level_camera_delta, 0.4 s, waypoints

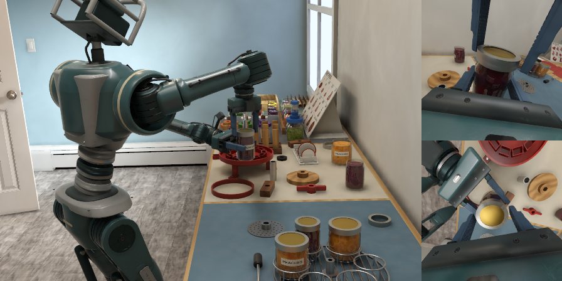R 96 475 1725, -1 100 -1, 91 2 42, 74. L 104 529 1719, 82 9 -57, -57 0 -82, 65. Base. Camera 699, -1 28 96, 100 5 0

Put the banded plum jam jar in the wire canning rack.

R500500499502394501500 L500499500500500500490 B500500500
